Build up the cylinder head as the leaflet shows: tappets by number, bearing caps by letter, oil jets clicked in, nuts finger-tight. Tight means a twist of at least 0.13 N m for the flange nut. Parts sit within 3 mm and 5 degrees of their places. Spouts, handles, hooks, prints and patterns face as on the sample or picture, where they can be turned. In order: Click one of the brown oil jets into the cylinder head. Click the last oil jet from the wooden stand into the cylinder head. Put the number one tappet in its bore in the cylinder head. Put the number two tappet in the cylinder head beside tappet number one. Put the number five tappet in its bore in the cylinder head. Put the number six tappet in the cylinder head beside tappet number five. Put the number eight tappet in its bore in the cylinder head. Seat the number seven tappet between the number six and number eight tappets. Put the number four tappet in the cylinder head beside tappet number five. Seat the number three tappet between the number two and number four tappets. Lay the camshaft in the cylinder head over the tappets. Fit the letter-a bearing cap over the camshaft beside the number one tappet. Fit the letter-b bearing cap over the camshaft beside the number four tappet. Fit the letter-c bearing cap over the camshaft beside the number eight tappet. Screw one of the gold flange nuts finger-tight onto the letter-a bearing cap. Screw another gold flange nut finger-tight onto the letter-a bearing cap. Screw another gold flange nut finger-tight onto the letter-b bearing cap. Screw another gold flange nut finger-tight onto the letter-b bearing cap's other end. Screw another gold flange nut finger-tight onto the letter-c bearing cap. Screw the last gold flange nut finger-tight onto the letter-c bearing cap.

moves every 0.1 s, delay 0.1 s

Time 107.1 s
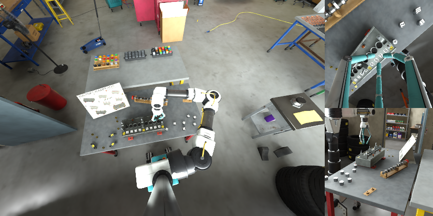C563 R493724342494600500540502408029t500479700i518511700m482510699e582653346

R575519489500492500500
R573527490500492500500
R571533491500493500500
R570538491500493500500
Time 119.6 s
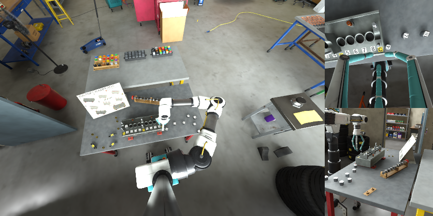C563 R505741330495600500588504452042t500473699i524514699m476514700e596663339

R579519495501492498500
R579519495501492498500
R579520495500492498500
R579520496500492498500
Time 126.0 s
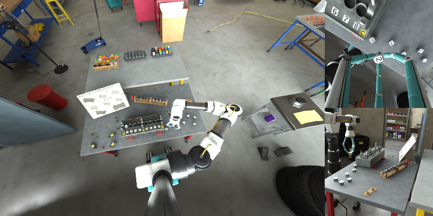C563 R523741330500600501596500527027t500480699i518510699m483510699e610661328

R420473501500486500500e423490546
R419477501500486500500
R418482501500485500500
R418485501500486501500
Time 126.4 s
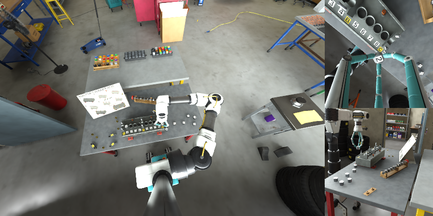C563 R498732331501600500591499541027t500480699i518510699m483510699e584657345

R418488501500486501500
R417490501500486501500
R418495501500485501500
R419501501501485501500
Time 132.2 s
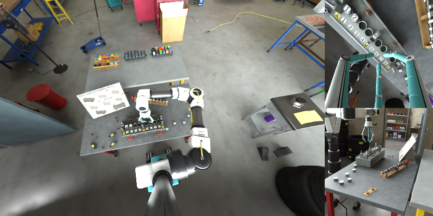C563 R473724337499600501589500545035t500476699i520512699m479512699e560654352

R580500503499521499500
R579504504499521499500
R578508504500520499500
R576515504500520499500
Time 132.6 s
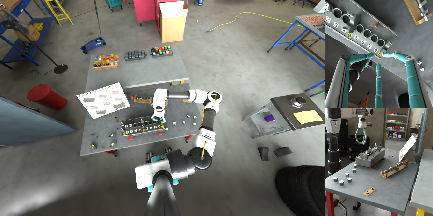C563 R499725339499600500598501522035t500476699i520512699m479512699e588654344

R575522503500519499500e571505448
R573529503500519499500
R572533503500519499500
R571535504500519499500
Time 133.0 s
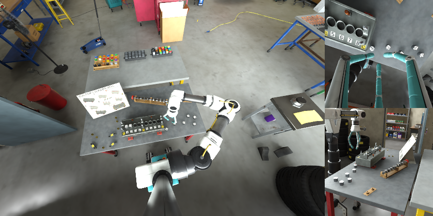C563 R524731340500600500600500500035t500476699i520512699m479512699e611656328

R571537503500519499500
R571537504501518499500
R571537503501518499500
R571536503500518500500
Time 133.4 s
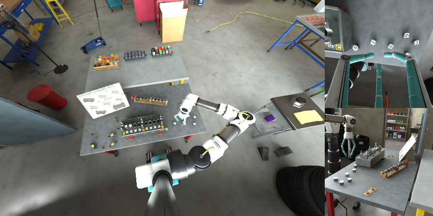C563 R547743342500600500598500478035t500476699i520512699m479512699e628659308

R571536503500518500500
R568536503500518500500
R563536503501517499500
R552532503501514499500
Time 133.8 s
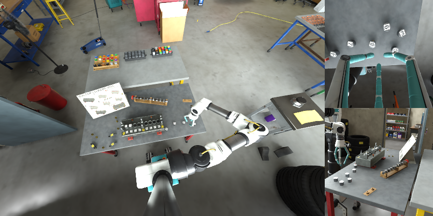C563 R571756344500600499591500458035t500476699i520512699m479512699e636657290

R540528502501510499500
R525520501501506499500
R513514500
R505507499500502500500
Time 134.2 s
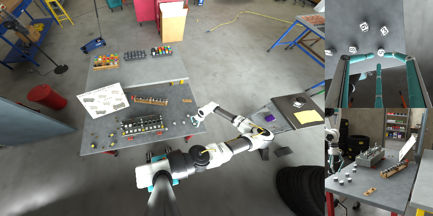C563 R586766345500600500584500446035t500476699i520512699m479512699e638656284

R501503499500501500500
hold
hold
hold
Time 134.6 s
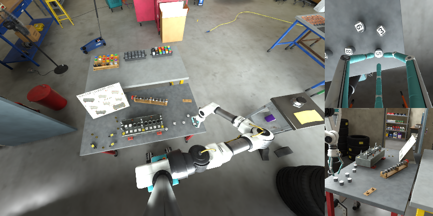C563 R587768345500600500583500445035t500476699i520512699m479512699e638657284

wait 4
R498498499
hold
hold
hold
R500504498t500496500i503502500m497501500
R500511498t500494500i505503500m495503500
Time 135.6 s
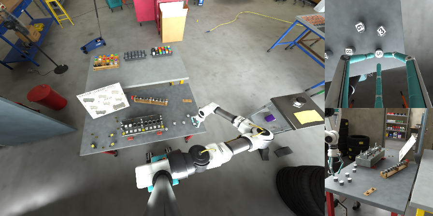C563 R587768345500600500584500445035t500476699i521512699m479512699e638657284

R500520498500499500500i505503500
R499524499
R499522499
R499516499
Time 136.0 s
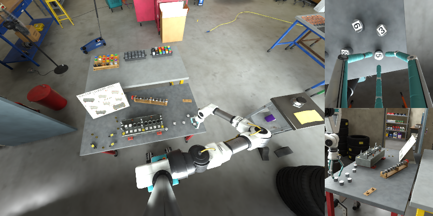C563 R587775345500600500584500446047t500470699i526515699m474515700e638658286

R499508499
hold
hold
hold
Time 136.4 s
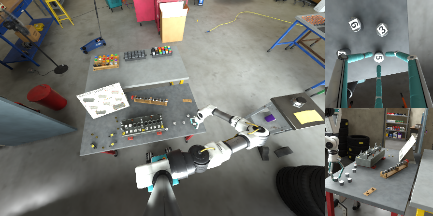C563 R587778345500600500584500446047t500470699i526515699m474515700e637659288

Rt500502500i498499500m503499500
Rt500504500i496498500m504497500
Rm504497500
Rt500504500i496498500m504497500
Rt500504500i496498500m504498500
Rt500504500i496498500m505498500
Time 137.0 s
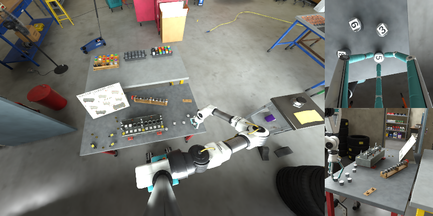C563 R587778345500600500584500446038t500475699i522513699m478512700e637659288

Rt500504500i496497500m504498500
Rt500499500i501500500m504498500
R499499498500499500500m504497500
Rm504497500
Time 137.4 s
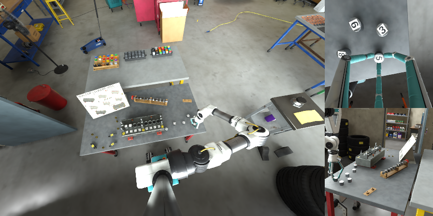C563 R587778345500600500584500446031t500477699i520512700m483510700e637659288

Rt500501500i499499500m501499500
Rt500506498i491495497m507496497
Rt500509498i488493497m509495496
Rt500510498i487492496m511494496
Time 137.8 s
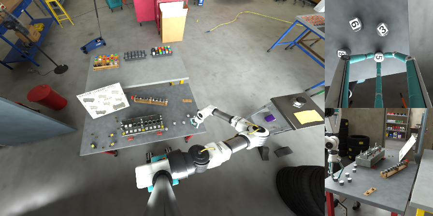C563 R587778345500600500584500446029t500477699i521512700m486508699e637659288

R499498499t500511497i485491495m513493495
R499496499500501500500t500512497i485490495m514493495
R497491499i484489494m515492494
R494483499500499500500
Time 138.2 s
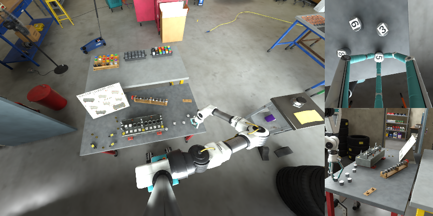C563 R587778345500600500584500446027t500478699i519512699m487507699e637659288

R485474498500494500500
R473466498500489500500
R458460498500483500500t500513496i482487493m516491493
R445458498500478500500t500515495i480486492m519490492e493500522
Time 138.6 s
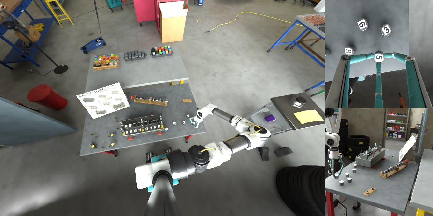C563 R583771345500600500587500451027t500478699i519512699m487507699e637658287

R435458497500474500500t500517495i478485492m520489492e487500533
R430458497500471500500i478485491e482503540
R427459496500470499500t500516495e478503547
R427459496500470500500e471502551
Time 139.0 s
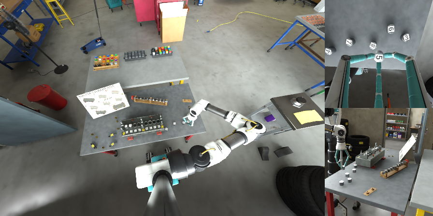C563 R564758345500600500597500476026t500479699i519512699m488507698e633659297

R426460496500470500500
R426459496500470500500
R426460496500470500500
R427460496500470500500
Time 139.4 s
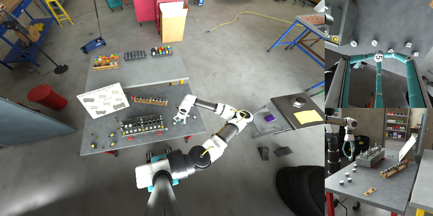C563 R540745344500600500599500510026t500479699i519512699m488507698e622659316

R426461496500470500500
R426464496500470500500e439487549
R424471496500469500500
R423480495500469500500
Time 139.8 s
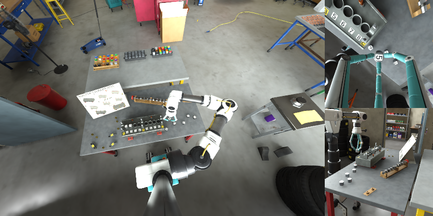C563 R516733343500600500590499544026t500479699i519512699m488507698e603657334

R422492495500468500500
R421502496500468501500
R421512496500468501500
R424518496500469501500
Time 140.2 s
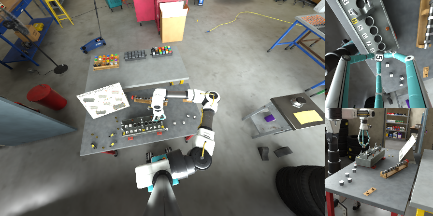C563 R491729342501600500568499573026t500479699i519512699m488507698e578655347

R434525496500473501500
R446529496500478501500
R463532497501484501500
R477531497501490501500
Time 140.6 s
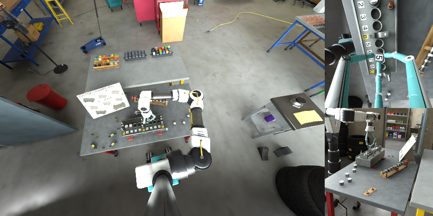C563 R469736341501600500542500591026t500479699i519512699m488507698e556660352

R489524499
R495517499
R498509499
Ri478484491m518490493
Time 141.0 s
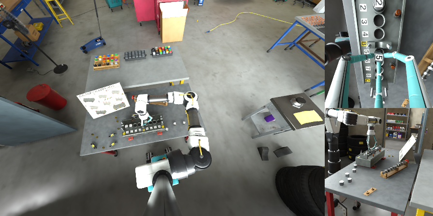C563 R463745341500600500534500594026t500479699i519512699m488507698e551665352

hold
hold
hold
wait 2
R500501499500497500500
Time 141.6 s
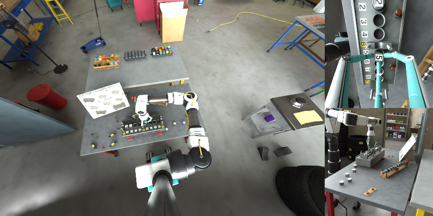C563 R463746341500600500534500594026t500479699i519512699m488507699e551666352

R500503499500495500500
R500508499500493500500
R500511499500493500500
R500513499
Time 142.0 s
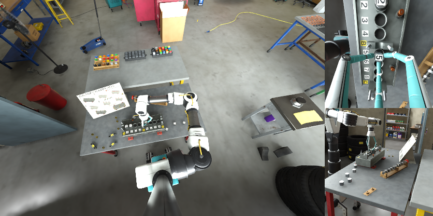C563 R463748341500600500528500596026t500479699i519512699m488507699e551666352

R500513499
R500511499
R499508498
R499505498
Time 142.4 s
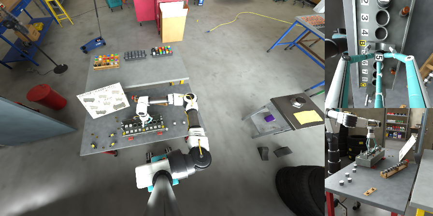C563 R463753341500600500525500597026t500479699i519512699m488507699e551668351

hold
hold
hold
Rt500490502i507504500m494503500
Rt500487503
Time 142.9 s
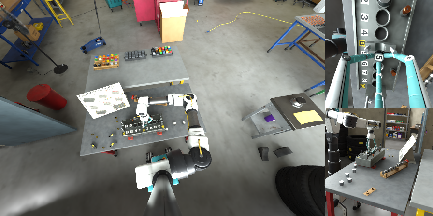C563 R463754341500600500525500597026t500479698i519512699m488507699e551669351

Rm495503499
Rt500497501i507503501m497502500
Rt500505499i507502501m501500500
Rt500506498i507500501
